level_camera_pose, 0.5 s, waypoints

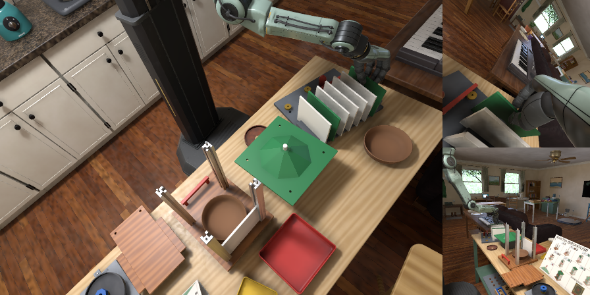R 389 773 698, 12 98 -17, 86 -1 51, 0, tips 20 46 149, 28 65 150, 5 65 149, -16 66 145. Base. Camera 915, -15 85 51, 98 18 0
R597693424512598483586499551000t500500500i500500500m500500500r500500500 B500500500

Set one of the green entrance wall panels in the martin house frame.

R597685424512598483586499551000t500508495i498497498m501491495r500500501
